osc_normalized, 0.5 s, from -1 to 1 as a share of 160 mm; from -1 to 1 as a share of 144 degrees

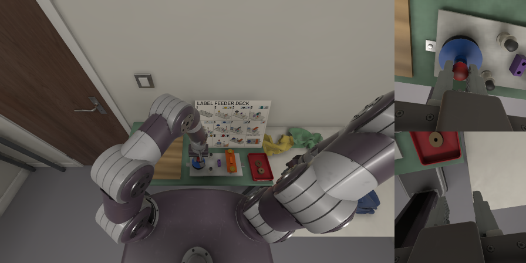R 225 -405 1045, 1 0 -100, 1 -100 0, 39. L 355 -7 937, 0 0 -100, 0 -100 0, 23. Base. Head 0 55. Camera 13 -2 1684, 57 0 -82, 0 -100 0

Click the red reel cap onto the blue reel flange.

[-0.002, 0.000, 0.000, 0.000, 0.000, 0.000, 0.18, -0.002, -0.003, -0.079, 0.000, 0.000, 0.000, 1.00, 0.000, 0.000, 0.000, 0.000, 0.000]
